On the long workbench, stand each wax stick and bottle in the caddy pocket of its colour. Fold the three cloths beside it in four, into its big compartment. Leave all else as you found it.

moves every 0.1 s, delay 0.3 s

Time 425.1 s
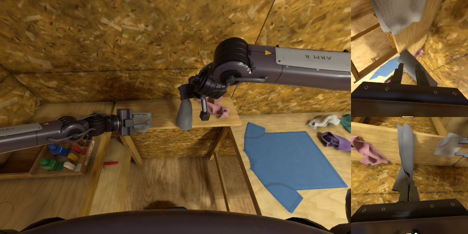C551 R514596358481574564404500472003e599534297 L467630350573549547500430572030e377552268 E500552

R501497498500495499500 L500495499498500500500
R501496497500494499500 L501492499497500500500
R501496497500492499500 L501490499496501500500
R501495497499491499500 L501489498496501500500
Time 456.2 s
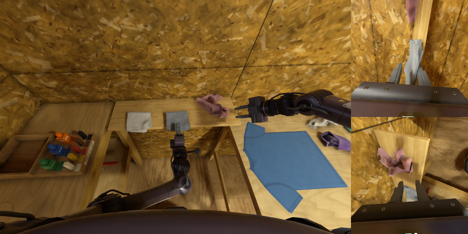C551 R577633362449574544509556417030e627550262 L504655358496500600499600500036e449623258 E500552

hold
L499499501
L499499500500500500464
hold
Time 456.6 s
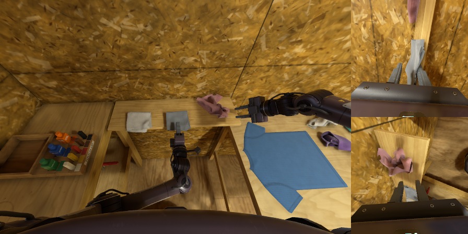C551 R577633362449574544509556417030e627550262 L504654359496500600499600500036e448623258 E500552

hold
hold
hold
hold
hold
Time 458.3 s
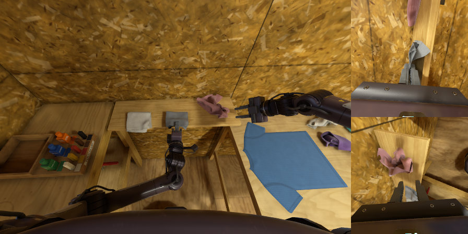C551 R577633362449574544509556417030e627550262 L503649360506512599497599488003e436622260 E500552

L495479501487513503500
L493478500487513503500
L491477499488513503500
L489478497488512504500
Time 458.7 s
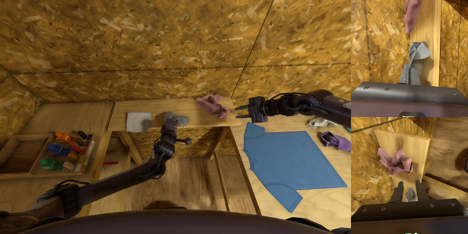C551 R577633362449574544509556417030e627550262 L501640361523531592490595471003e418616263 E500552

L486478497489512505500
L484477496490512505500e486485510
L481477496490512506500e488480519
L479476496489512506500e493479524
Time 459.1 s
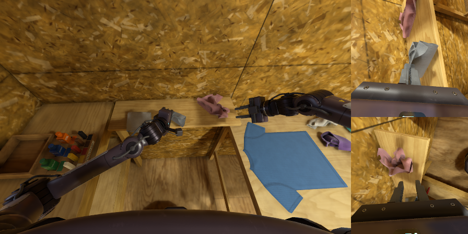C551 R578633362449574544509556417030e627550262 L498630361537549579477587457003e405608264 E500552

L477475495488513507500
L474474494488512507500
L472474493489510506500
L468476492490506506500e487465518
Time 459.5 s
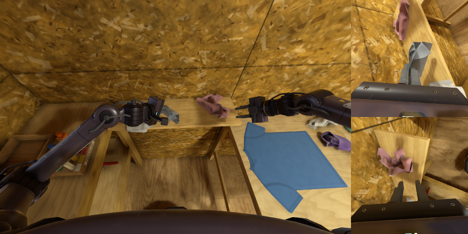C551 R578633362449574544509556417030e627550262 L489619360544563564461578451003e399600270 E500552

L463479490491502505500e476456509
L457481489493497504500e471455497
L453483489495493503500e470458486
L453485489496492502500e473460480
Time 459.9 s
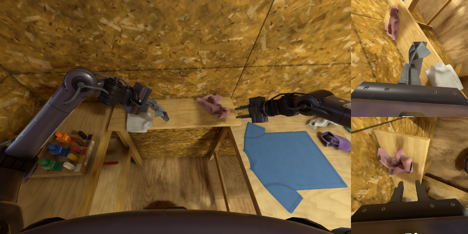C552 R578633362449574544509556417030e627550262 L475608357544576549447565446003e395587279 E500552

L456487489497492502500e478466478
L462489490497492502500e485478481
L470492492498493501500e491488485
L479494495498495501500
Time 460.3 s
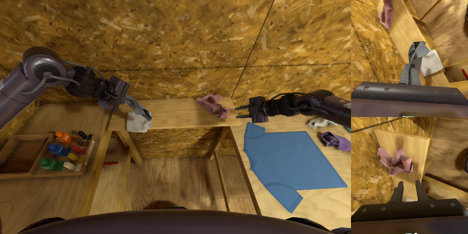C551 R578633362449574544509556417030e628550262 L455601353536581547451559436003e381568273 E500552

L486496497499497501500
L492497498
hold
hold
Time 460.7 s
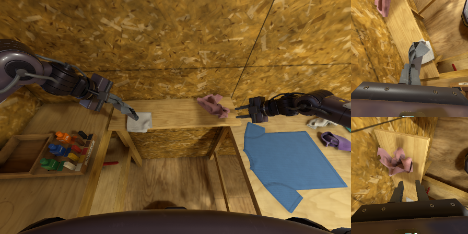C551 R578633362449574544509556417030e628550262 L444598350530583547456556430003e376561265 E500552

hold
hold
hold
hold
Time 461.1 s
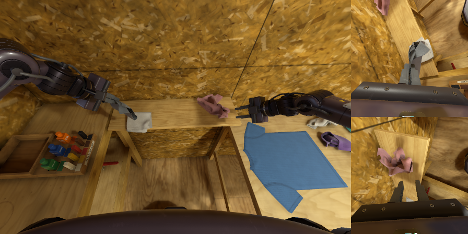C551 R578633362449574544509555417030e628550262 L442598350529583548456556430003e375560264 E500552

hold
L499499498500499500500
L496499498
L492499497500498500500
L485499495500496500500
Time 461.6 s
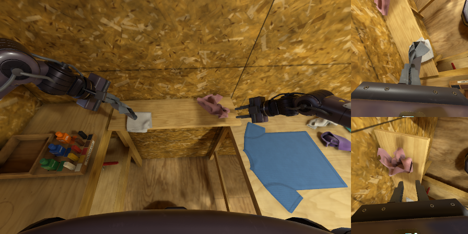C551 R578633362449574544509556417030e628550262 L442598350529583548456556430003e375560264 E500552

L478499493500495500500
L471499491500493500500
L463499489500491500500
L456498488500489500500
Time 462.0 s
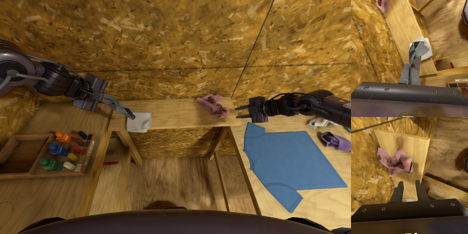C552 R578633362449574544509555417030e627550262 L439598349527583549459556428003e374559261 E500552

L451498486500488500500
L448498485500487500500
L448498485500487500500
L448499486500487500500
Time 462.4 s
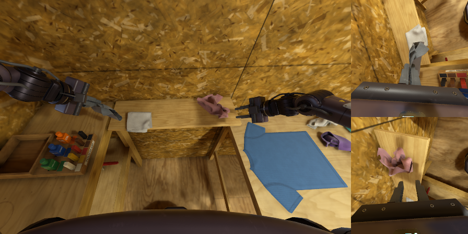C551 R578633362449574544509556417030e628550262 L423597345520583552469556423003e370553248 E500552

L448499486500487500500
L448500486500487500500e504490476
L447501485500487500500e505491481
L447500485500487500500e505491484
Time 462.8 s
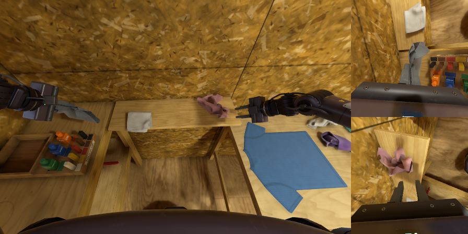C551 R578633362449574544509556417030e628550263 L400597340510583555485556419003e370542231 E500552

Re499497503 L449501485500488500500
L450503486500488501500
R500499499499500500500 L451504487500489501500
L453507488500492500500
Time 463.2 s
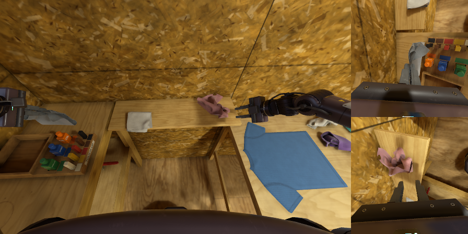C551 R578633362449574544509555417030e628550263 L376597334499583556501556417003e373537220 E500552

L455510489501493500500
L458513490501494501500
L462515491501496501500
L469518493501497500500
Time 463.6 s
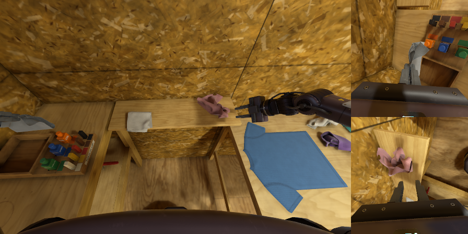C551 R578632363449574543509555417030e627549263 L354599328490583555514556418003e374534217 E500552

L476521494501498500500
L484523495
L491522496
L496519497500499500500
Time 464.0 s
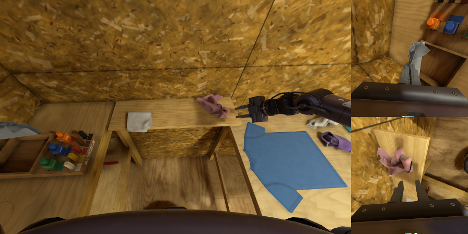C551 R578632363449574543509555417030e628549263 L337606325486582555519557420003e374534218 E500552

L499515498
L500509498
L500505498
hold
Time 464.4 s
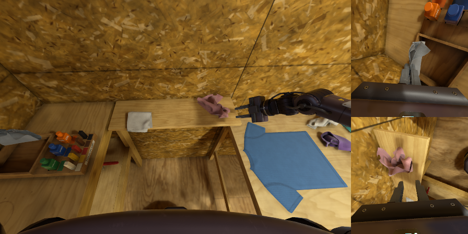C551 R578632363449574543509555417030e628549263 L332617324486582555520557420003e373536220 E500552

hold
hold
hold
hold
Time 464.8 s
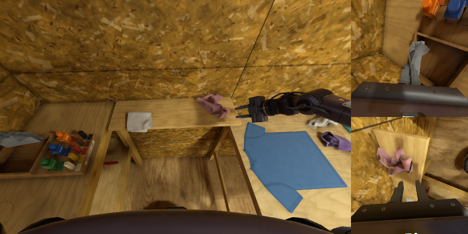C551 R578632363449574543509555417030e628549263 L331620323485582555520557420003e373537221 E500552

L502499499
L503499499
hold
hold
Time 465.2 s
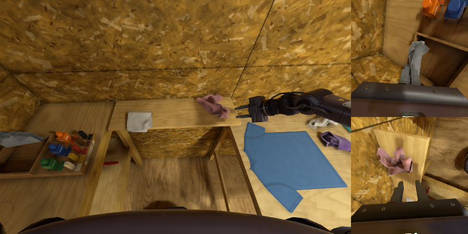C551 R578632363449574543509555417030e628549263 L331620323485582555520557420003e373537221 E500552

hold
hold
hold
hold
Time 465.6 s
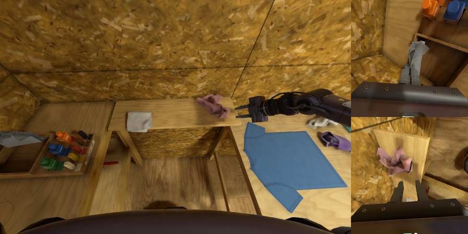C551 R578632363449574543509555417030e628549263 L332620324485582555520557420003e373537221 E500552

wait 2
L499500498
L498502498
L496506498500499500500
L494510498
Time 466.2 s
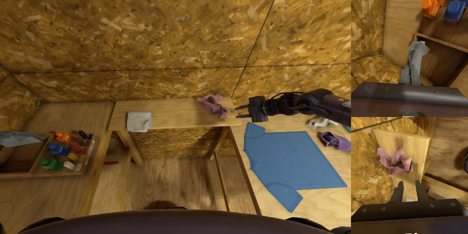C551 R578632363449574543509555417030e628549263 L331620324485582555520557420003e373537221 E500552

L494514497501499500500
L495518495
L497520493
L499520490
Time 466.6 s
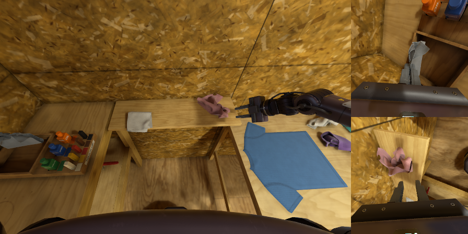C551 R578632363449574543509555417030e628549263 L329623323485582555521557421003e372538222 E500552

L501518487
L501517485501501501500
L501516484502502501500e500503497
L501517484502502500500
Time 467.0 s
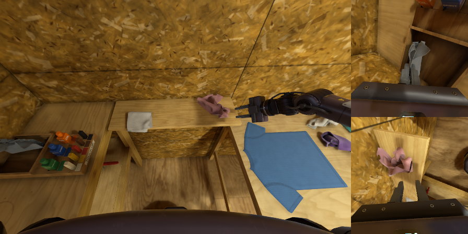C551 R578632362449574543509555417030e628549263 L328632321485582555521558421003e372539224 E500552

L500517485501502500500
L500518486501502500500
R501500499 L500517489501503500500
L499515491501503501500
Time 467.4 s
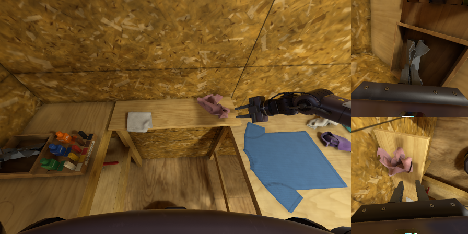C551 R578632363449574543509555417030e628549263 L327640314486580558519559422003e372539222 E500552

L499513492500503500500
L500510493500503500500
L500506495
L500503497500501500500
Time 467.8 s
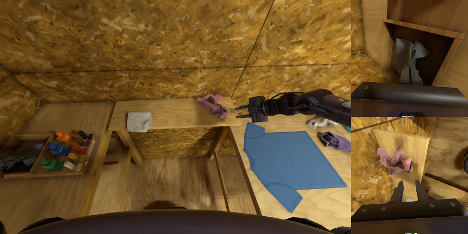C551 R578633363449574543509555417030e628549263 L327648310488580559515560422003e372541224 E500552

hold
hold
hold
L501499499500500500510
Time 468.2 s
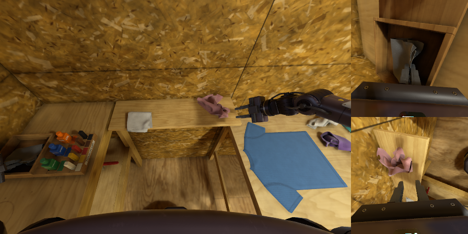C551 R578633363449574543509555417030e628549263 L326651308490580559513560421003e371542226 E500552

hold
hold
hold
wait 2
L501498499
